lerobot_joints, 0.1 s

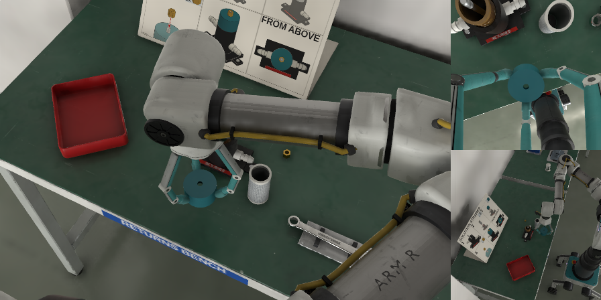R joints 105 31 -100 135 93 -81 -116, 412 -14 84, 1 0 -100, -78 -62 0, 50, tips 0 -31 199, 27 16 199, -27 16 199. Torso joints 289. Base. Camera 39 -253 845, 50 26 -83, 45 -89 0
{"j1.pos": 105.4, "j2.pos": 31.2, "j3.pos": -100.1, "j4.pos": 134.9, "j5.pos": 92.5, "j6.pos": -80.9, "j7.pos": -115.9, "grip.pos": 29, "thumb_x.pos": 0.0, "thumb_y.pos": -31.2, "thumb_z.pos": 198.7, "index_x.pos": 27.2, "index_y.pos": 16.1, "index_z.pos": 199.2, "middle_x.pos": -27.0, "middle_y.pos": 15.9, "middle_z.pos": 199.1, "t1.pos": 289.1, "forward.pos": 0.0, "left.pos": 0.0, "turn_left.pos": 0.0}

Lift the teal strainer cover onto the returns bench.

{"j1.pos": 101.1, "j2.pos": 31.2, "j3.pos": -104.0, "j4.pos": 135.7, "j5.pos": 85.8, "j6.pos": -78.8, "j7.pos": -114.3, "grip.pos": 20, "thumb_x.pos": 0.0, "thumb_y.pos": -17.9, "thumb_z.pos": 195.8, "index_x.pos": 10.3, "index_y.pos": 5.7, "index_z.pos": 194.8, "middle_x.pos": -10.3, "middle_y.pos": 5.7, "middle_z.pos": 194.6, "t1.pos": 290.2, "forward.pos": 0.0, "left.pos": 0.2, "turn_left.pos": 0.0}
